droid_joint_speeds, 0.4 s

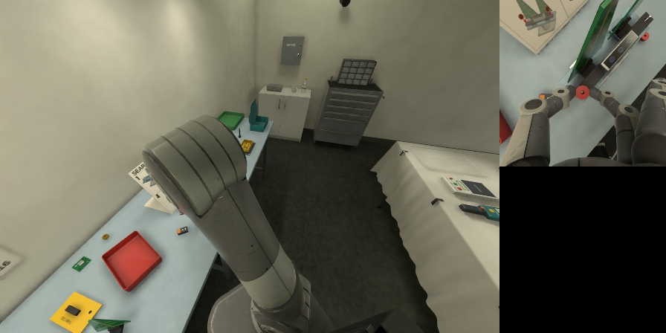R joints -41 19 -25 128 -25 16 130, 566 103 110, 42 -9 -90, -12 -99 5, 22, tips 0 -24 176, 30 120 161, 0 21 178, -30 124 157. Torso joints 755. Camera 14 116 794, 66 -38 -65, -49 -87 0

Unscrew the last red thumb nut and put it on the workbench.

[0.82, -0.10, 0.69, 0.07, 0.54, -0.20, -1.30, 0.97, 0.000, 0.015, -0.004, 0.000, -0.030, 0.024, 0.000, -0.019, -0.008, 0.000, -0.025, 0.018, 0.000]
